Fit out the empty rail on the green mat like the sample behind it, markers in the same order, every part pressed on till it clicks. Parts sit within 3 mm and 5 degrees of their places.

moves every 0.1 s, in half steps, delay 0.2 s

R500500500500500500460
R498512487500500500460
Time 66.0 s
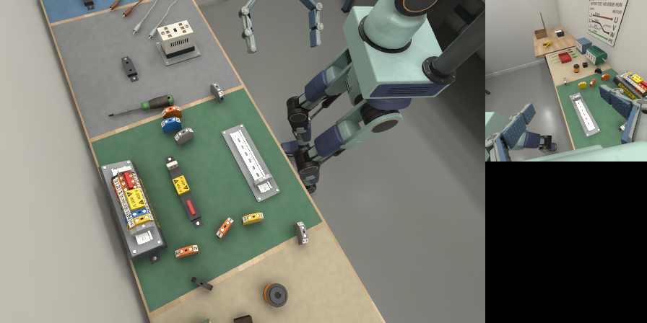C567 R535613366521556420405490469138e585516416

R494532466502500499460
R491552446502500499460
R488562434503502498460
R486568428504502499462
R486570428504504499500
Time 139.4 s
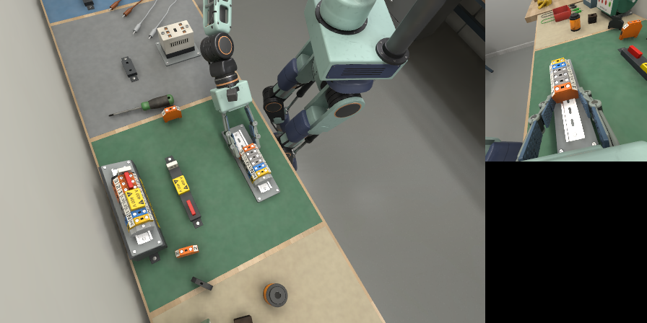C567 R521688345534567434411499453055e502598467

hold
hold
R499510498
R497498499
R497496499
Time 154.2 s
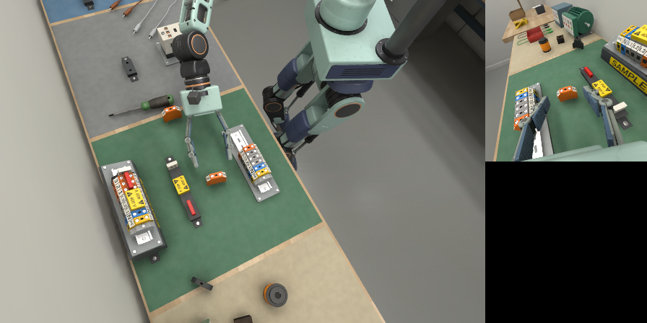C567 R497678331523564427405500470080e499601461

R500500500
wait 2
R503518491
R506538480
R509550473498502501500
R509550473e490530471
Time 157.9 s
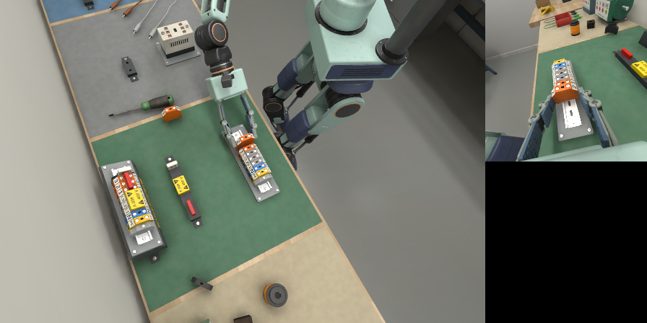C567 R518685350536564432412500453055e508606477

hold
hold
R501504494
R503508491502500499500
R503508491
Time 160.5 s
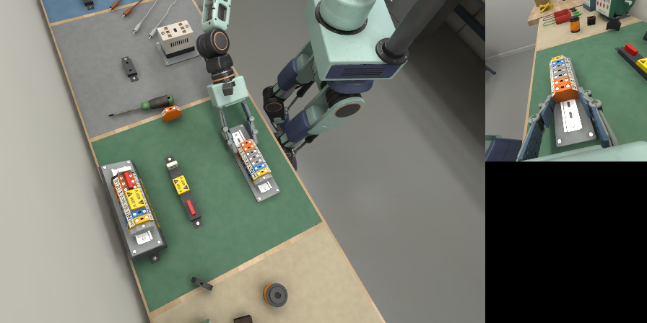C567 R519689348536564432412500453055e507608475

hold
hold
hold
hold
hold
R494474509
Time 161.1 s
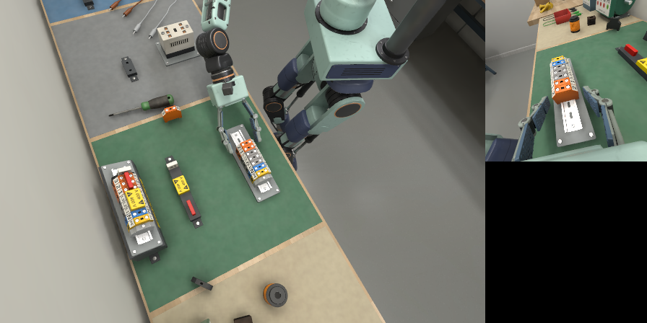C567 R519688348536565433412501453080e507608475

R486446519
R466436532501502502500
R444444539505502504500
R424466545507502503500e517480522
R412490545508502502500e509502511
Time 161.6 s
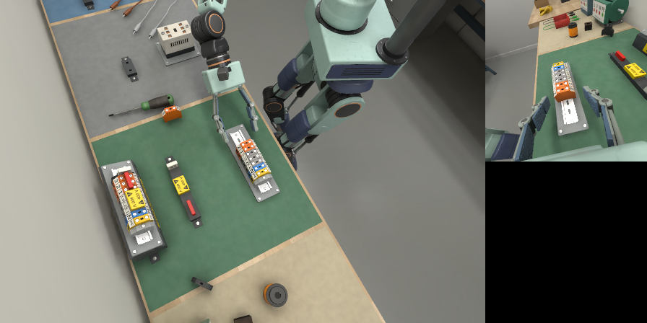C567 R511676355534567434411500454080e510599480

R408504546508502505500e503506505
R407506544508502505500e497498495
R410508545508502505500e492496491
R409508543510502505500e488502486
R407506544510502505500
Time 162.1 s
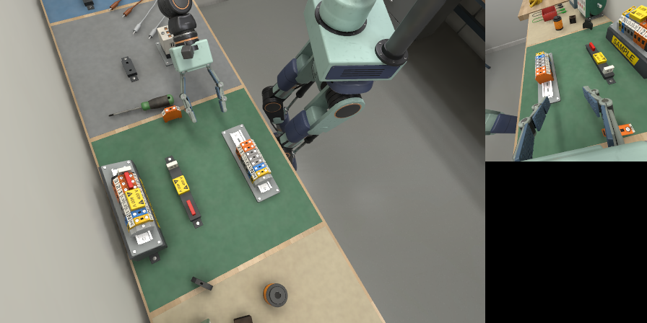C567 R487675367531572438410501456080e511599481

R410510545510502505500
R413508542508502505500e487500480
R421506540506502506500e488506482
R445504526505502504500e491508487
R469502515e495502492
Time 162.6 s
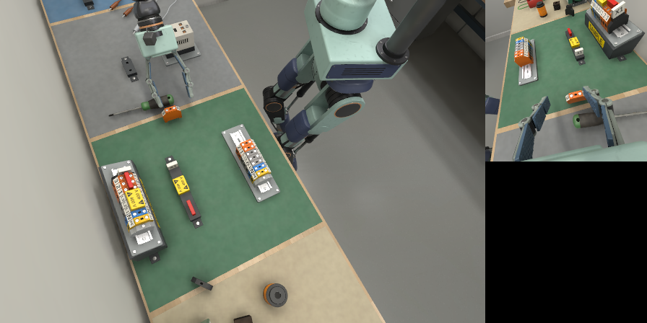C567 R461677380527578444410500457080e507600475

R487502506
hold
hold
R500500500
hold
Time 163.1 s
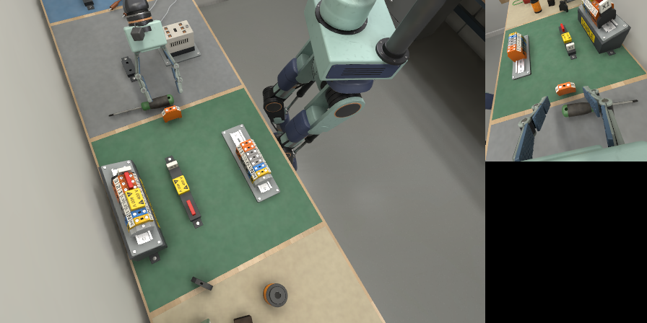C567 R459677381526579444409500458080e506600474

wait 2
R505518490
R510538479
R514548474
R514550474
R511540481e497526492
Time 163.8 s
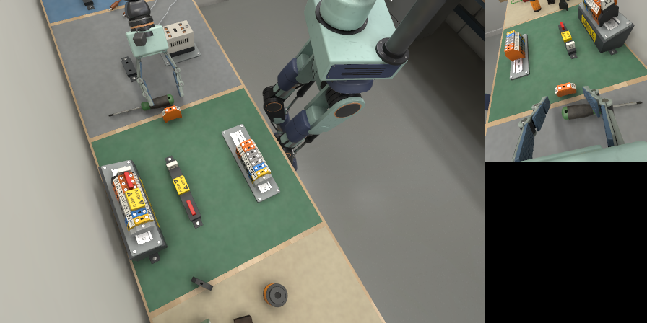C567 R460682378526579444409500458080e505603472

R507524488
R501510494
hold
hold
R499498503500500500463
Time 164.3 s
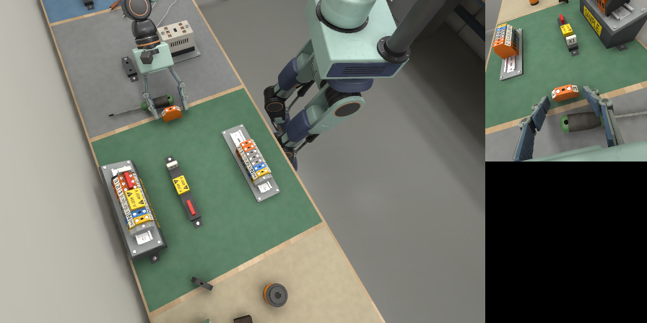C567 R462690374526579444409500458080e504607470

hold
hold
hold
hold
hold
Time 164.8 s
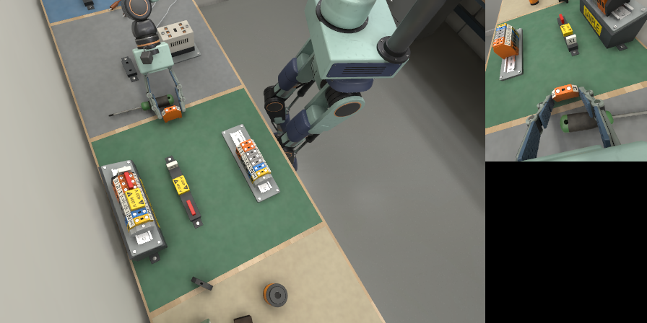C567 R462690374526579444409500458055e504607471

hold
hold
R499474498e502492506
R502446499
R512424497
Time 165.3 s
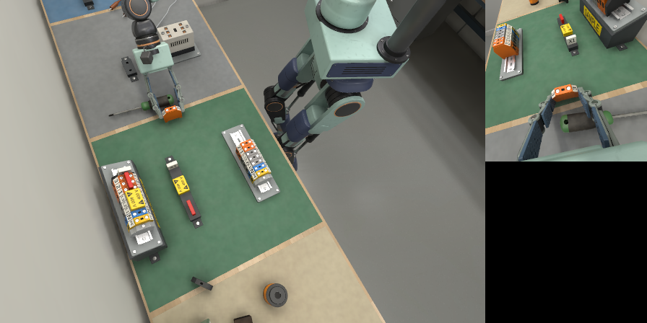C567 R462688374526579444409500458055e504606471

R523416492
R548436483499498498500e515458519
R573462474e517472522
R586484470499496498500e515476519
R593496470e513480516
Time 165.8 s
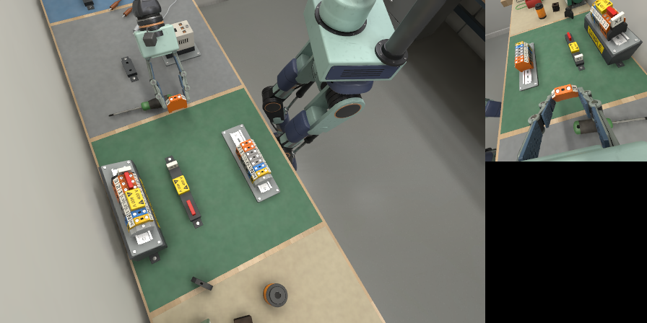C567 R472671371526579444410500457055e508594476

R592500469e509482511
R588500471499498498500e507478503
R592498469502496499500e502472496
R594500468e499474491
R586512468
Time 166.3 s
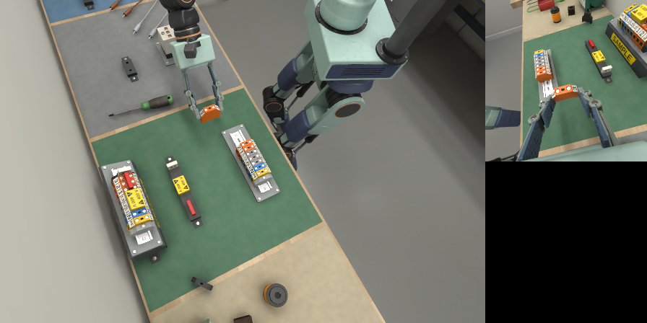C567 R500670361528579446411500455055e510586477

R580528469499498498500
R558546472
R536558474500498500500e474518464
R515548483500498500500
R507530493
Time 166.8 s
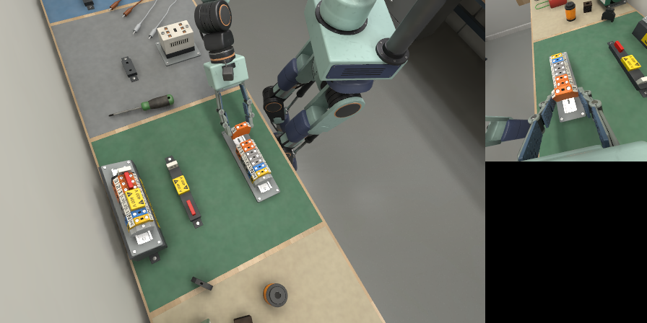C567 R515680354529579446411501454055e505584470

R502512499
hold
R498500501
hold
hold
hold
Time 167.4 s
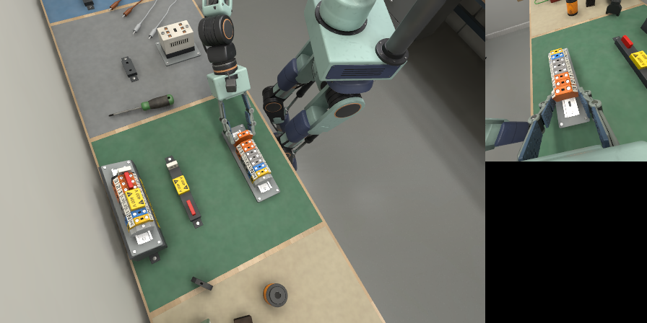C567 R516684353529579446411501454055e504586468

R501504494
R503508491
R502510492
R501508497
R502508499
R502510499
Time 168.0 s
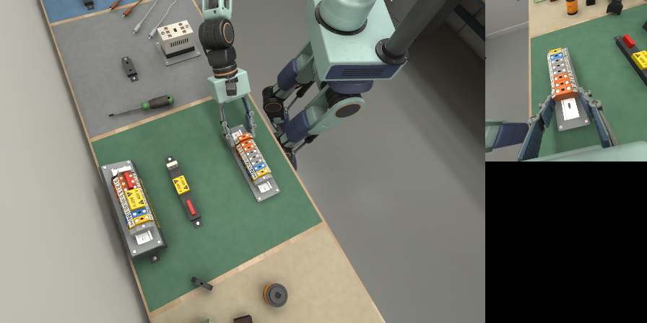C567 R516686352529579446411501454055e503587466

R500512500
R500512500
R502512499
R502518499500500500500
R502522496
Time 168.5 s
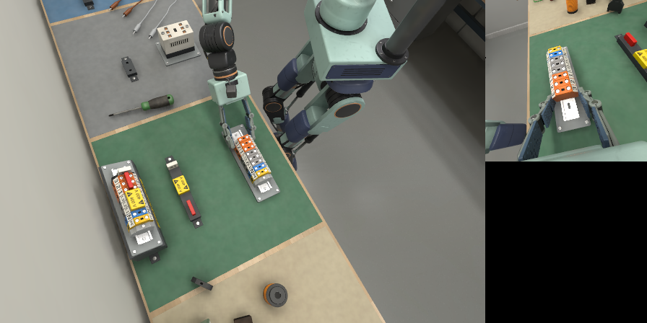C567 R517687352529579445411500454055e502588465

R502526496
hold
hold
R501510497e497498495
R500498500
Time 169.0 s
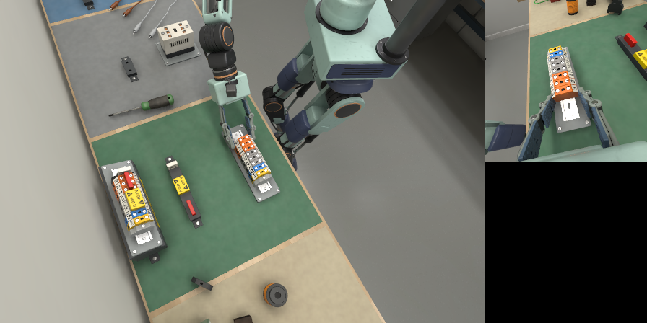C567 R517688352529578444412500453055e502589466

R500496500
hold
hold
R500496500502500499525
hold
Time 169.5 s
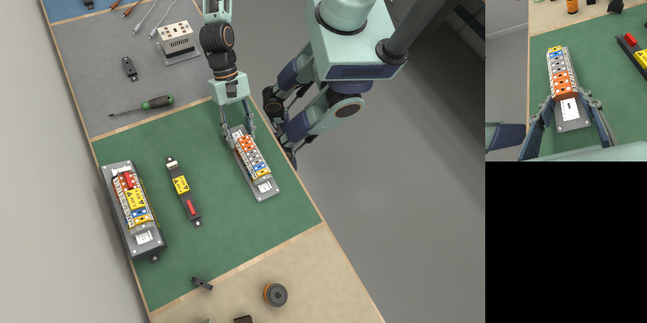C567 R517688352529578445412500453055e503589466

hold
hold
hold
hold
hold
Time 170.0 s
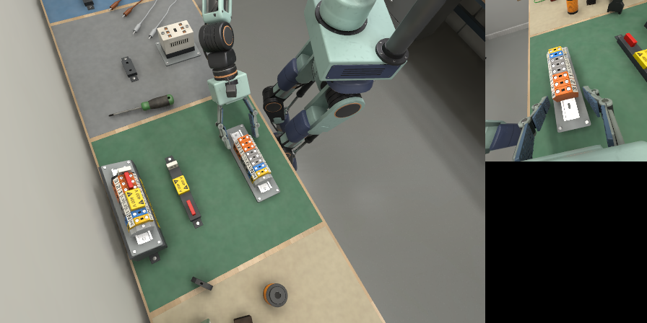C567 R517687352529579446412501453080e502589466

hold
R496470505
R493438507500502500500
R490420495497510499500e521454522
R485418474494518499500e517454508
R482442440493522497500
R481474409492526495500
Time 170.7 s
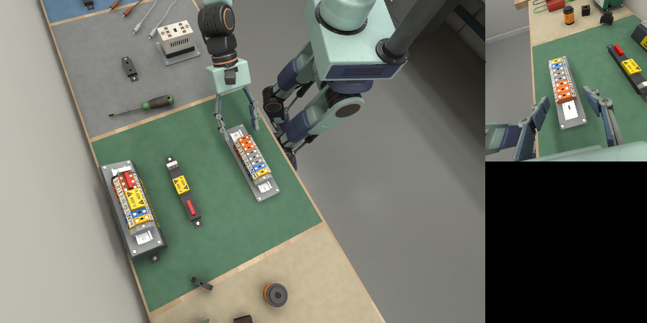C567 R514672350525578442408500460080e506579469

R483496397492526495500
R483502394491528497500
R484502396490530499500
R483500397490530499500e520416334
R480498396491530501500e526442347
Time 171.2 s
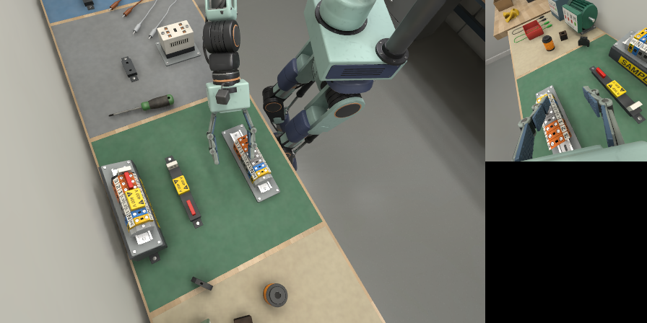C567 R510669323512572432401501484080e502562438

R475502397492532503500e529466357
R477504398492532503500e534480366
R481504398491530504500e543488369
R482502395491530504500
R481502393492530503500
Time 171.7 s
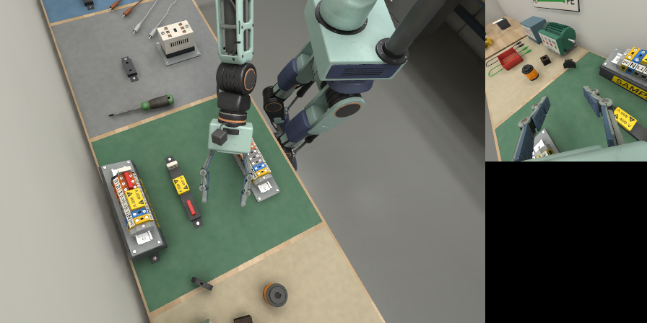C567 R505669294492566425401501512080e510554401

R481504398493528504500e545520397
R483510401493526504500e545528401
R485532419495524503500e541542406
R490552437496522505500
R494552466498514504500
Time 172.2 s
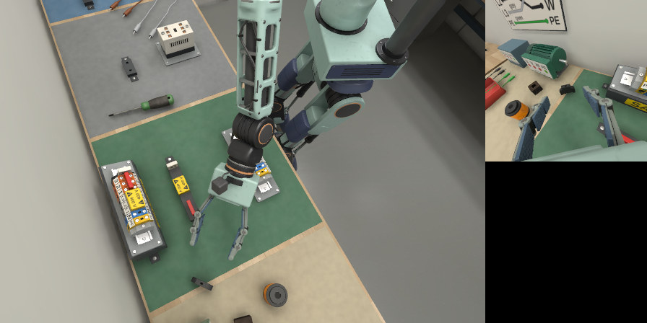C567 R501671267472560425407501535080e521560373

R499536491498506501500
R498518504
R499508503
R500502500
hold
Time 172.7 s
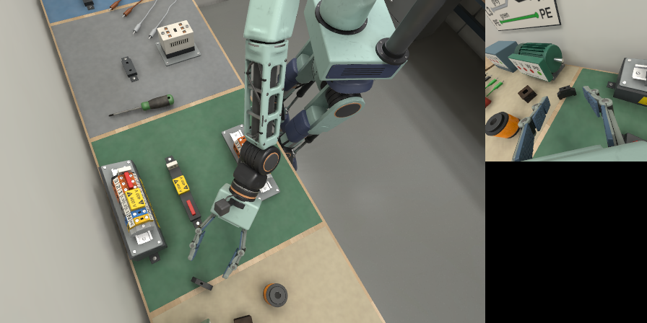C567 R500679262467559426409501542080e523568366

hold
R495520489
R491540475499496503500
R488556467
R487554465498496501500
R491542475
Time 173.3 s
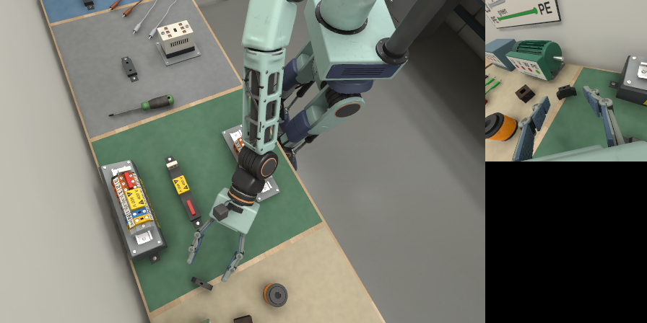C567 R499685259467558426408500540080e522576363

R495528484
R498510494
hold
hold
R500500500500500500463
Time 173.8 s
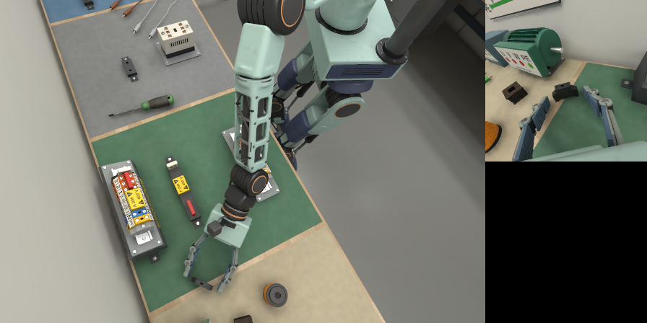C567 R497693254468558425408500539080e521584361

hold
hold
hold
hold
hold
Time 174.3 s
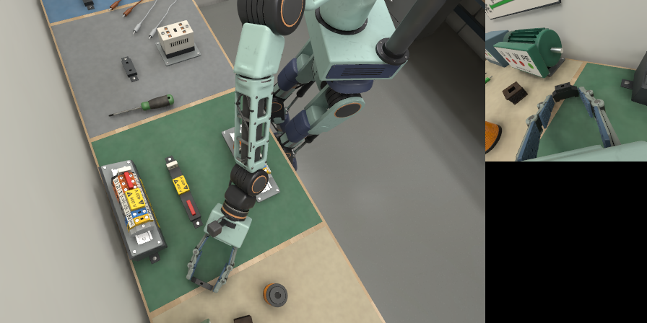C567 R497693254468558425408500539055e521584361

hold
hold
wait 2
R500472500500498500500
R499440503500496500500e507448510
R499412510500492500500
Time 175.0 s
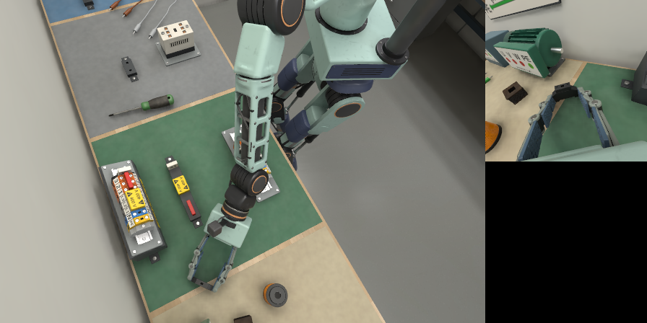C567 R497693254468558425408500539055e521583362

R503410522502486499500
R505432552502482499500
R510458582499480498500
R514482598499478498500
R516494602499478498500
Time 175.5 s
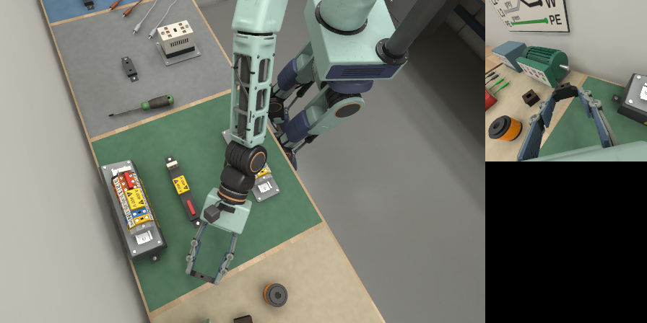C567 R498673262477559422404499528055e515565378

R516498602499478498500e444502615
R516500602499476498500e450510621
R516500604500474500500
R516500604499476498500
R517500606499476498500
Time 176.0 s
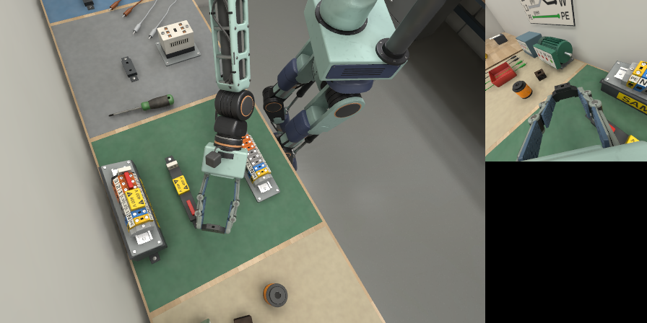C567 R502671290493559419400500509055e501565408

R515500603499474498500
R516500604499474498500
R514498606499476498500
R515498603498476501500
R515500603498476501500e546606647
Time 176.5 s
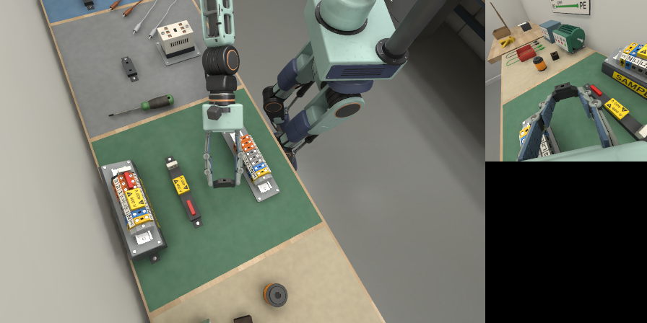C567 R506671319511559420401500486055e498582451

R515500603500478500500e556590626
R515502603500478500500
R515510600500478500500
R517526592501480497500e555554567
R516552557501482497500e530558531
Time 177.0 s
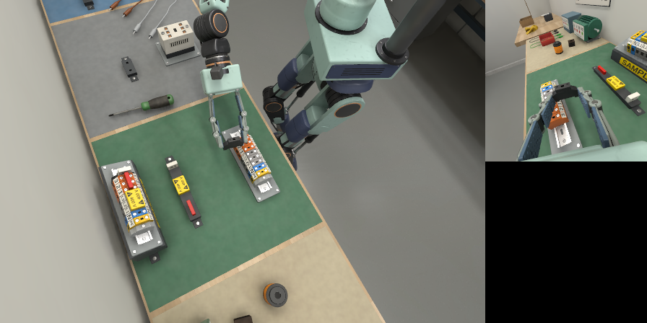C567 R510672348527559424406499466055e513602483

R513574520500484500500e501558494
R509566499503490501500e490546480
R505538497503496501500e492520488
R503516498
hold
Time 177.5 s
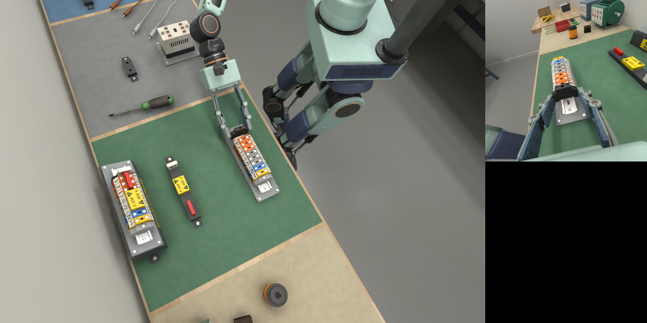C567 R514686357538559429411500454055e516615485

hold
hold
hold
R502504496
R506508491499500498500
R506508491
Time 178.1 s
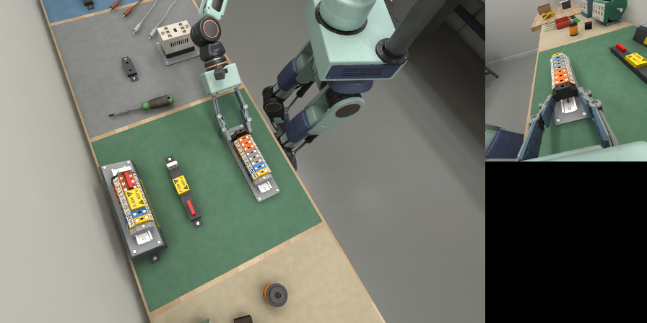C567 R514687357537560429411500454055e515615485

R502508496
R499510498
R499510498
R500510500
R502512499
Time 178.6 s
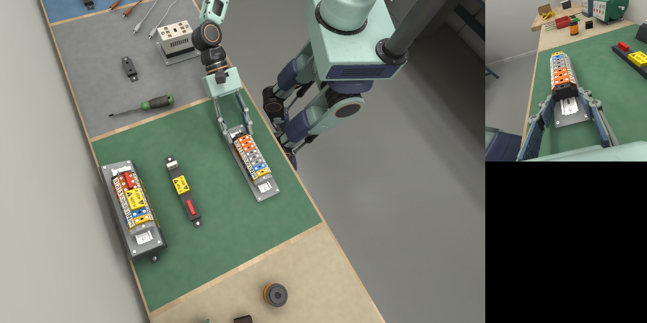C567 R515690356538559429411501454055e514617483

R500514500
R500518500
R502520499
R502524499
hold
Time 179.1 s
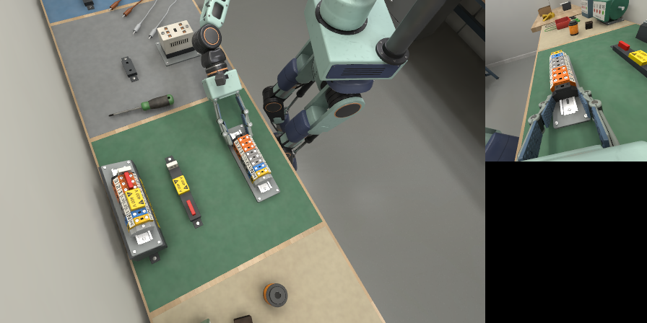C567 R515691355538557427411500454055e515619483

hold
R500510500
R500498500e495490496
R500496500
hold
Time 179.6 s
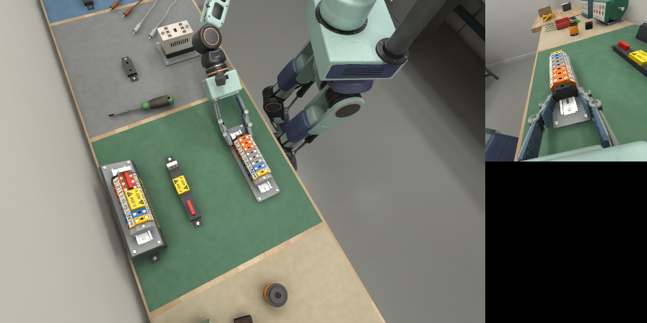C567 R515691355538558428411500454055e515619484

hold
R500496500503500501525
hold
hold
hold
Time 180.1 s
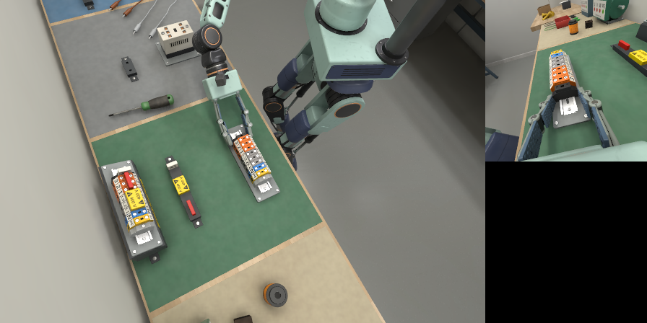C567 R515690355537559428411500454058e514617483

hold
hold
hold
hold
R495472508500500500460
R492440513500500500460
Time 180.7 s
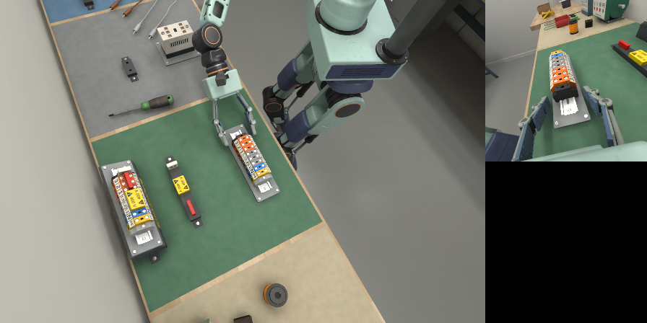C567 R515690355537559429411500454080e514617483

R485416510500500500460e506456513
R481412496500498500460
R466434463500500500471
R455462431
R450484413e445506423
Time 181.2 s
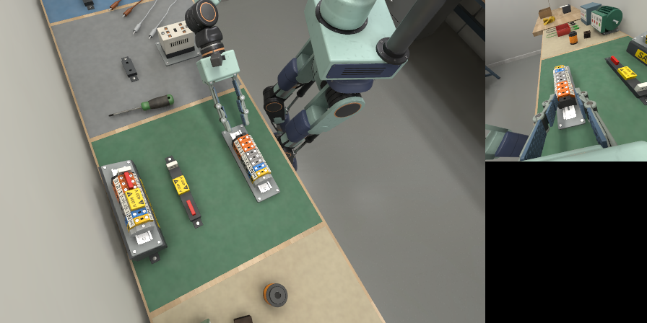C567 R510671354537560429411500454028e512605483

R449496407500500500500e446514413
R449502407e452512412
R449502407e458508410
R450502409501502502500e465510410
R450502409
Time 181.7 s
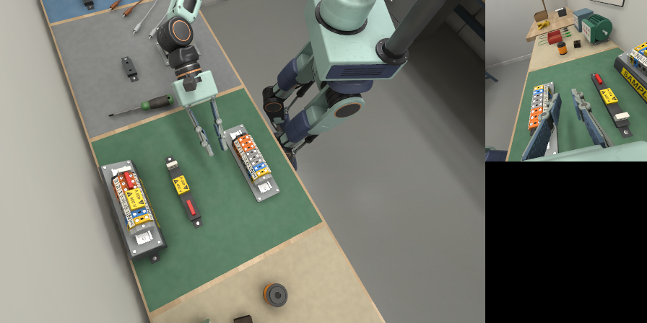C567 R496669329538560430412501453027e498607459

R451506410
R452512412499502503500
R462536431e492530422
R473558451e498540439
R485556477501502502500e503536467
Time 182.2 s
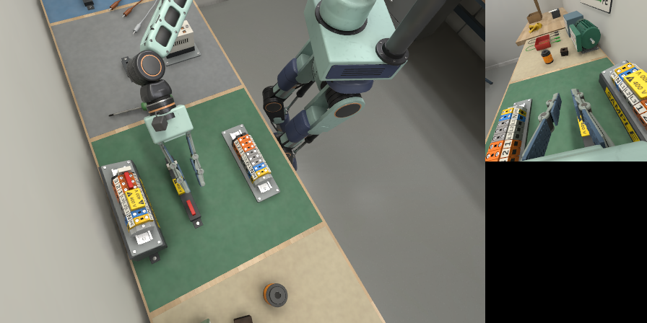C567 R484672306538561430412501453027e493611433

R495538492
R498518501
hold
hold
hold
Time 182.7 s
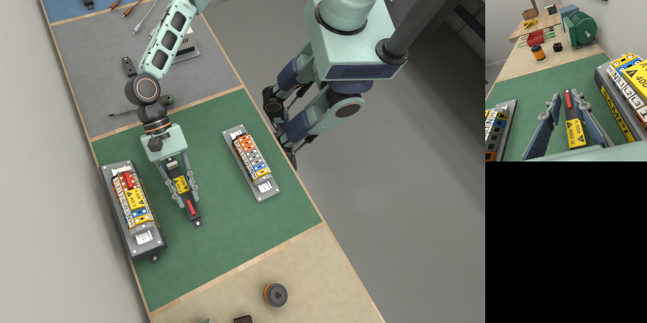C567 R482681303537561430411500454027e493617428

hold
R505522492
R509542485
R509542485
R505528490
R502514496
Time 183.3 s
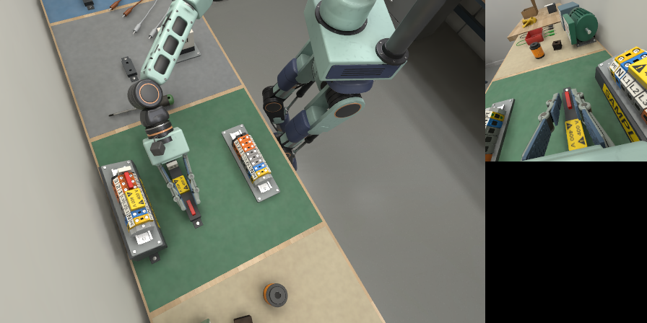C567 R483686300537561430411500453027e494620426

hold
R500500500
R500500500501500502473
hold
R499500498500500500500
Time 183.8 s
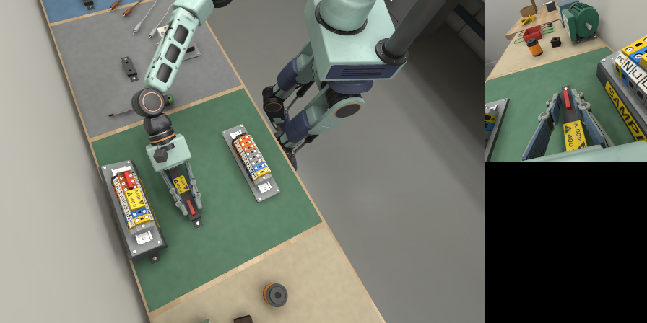C567 R484689300537562430411500453025e494621425

R500500500
hold
hold
hold
R500500500
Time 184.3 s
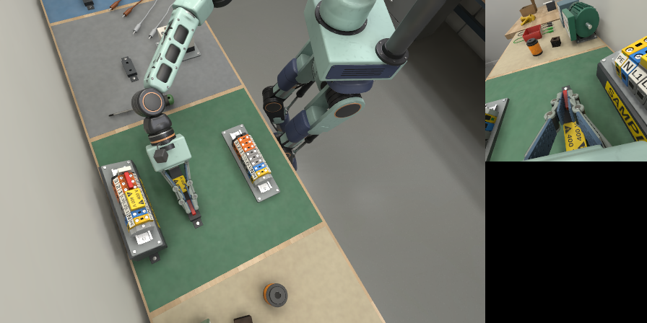C567 R483689300537562430411500454009e494621425

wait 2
R500480500
R501456502e496478512
R507428510e494458528
R518420524e494446542
R535436546e498452563
R553464566e507470584
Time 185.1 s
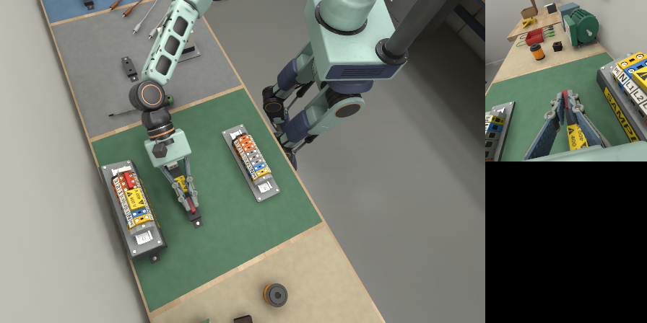C567 R484678301536562430411500454009e493612430

R560486578
R561496582
R562500581
R561500579e526484581
R561500579e530490576
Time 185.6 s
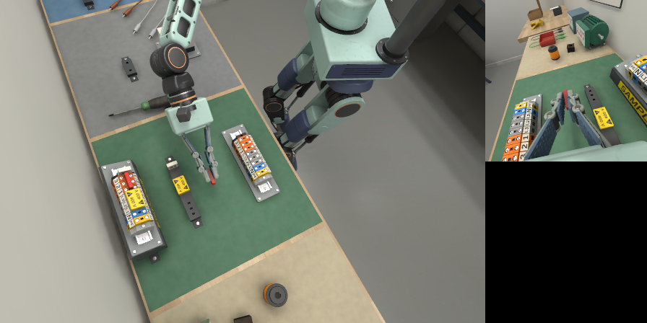C567 R501671323536562430411499454009e496604454

R561500579e534486578
R559502576
R554506568
R536510541
R521514517
